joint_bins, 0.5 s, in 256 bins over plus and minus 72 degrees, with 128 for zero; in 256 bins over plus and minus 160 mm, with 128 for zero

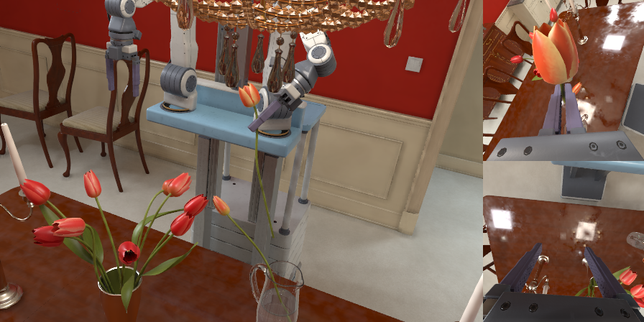R joints 6 -9 117 0 71 -6, 551 -215 577, 0 0 -100, 0 100 0, 80. L joints 41 -7 129 54 63 44, 613 239 590, 56 -47 -68, -81 -48 -33, 6. Torso joints 909. Camera 1561 586 1000, -83 -32 -45, -40 91 9

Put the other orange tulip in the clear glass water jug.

128 128 128 128 128 128 255 133 135 131 134 125 113 23 128
